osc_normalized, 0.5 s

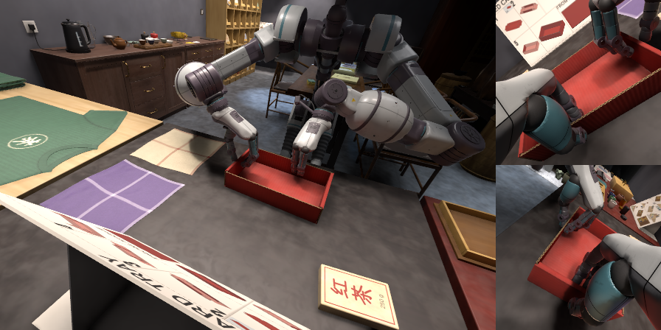R 698 -139 876, 0 2 -100, 7 100 2, 22, tips 21 38 152, 31 80 154, 6 80 153. L 627 43 858, 0 1 -100, -100 9 0, 0, tips 21 -46 152, 30 -63 155, 6 -64 154. Base. Camera 1273 85 1271, -78 -27 -56, -38 92 10

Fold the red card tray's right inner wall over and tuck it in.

[0.000, -0.050, 0.191, 0.317, -0.025, -0.001, 0.59, -0.001, -0.003, 0.007, -0.001, -0.011, 0.002, 0.000, 0.000, 0.000, 0.000, 0.000, 0.000, 0.000, 0.000, 0.000, 1.00, 0.000, 0.000, 0.000, 0.000, 0.000, 0.000, 0.000, 0.000, 0.000, 0.000, 0.000, 0.000]
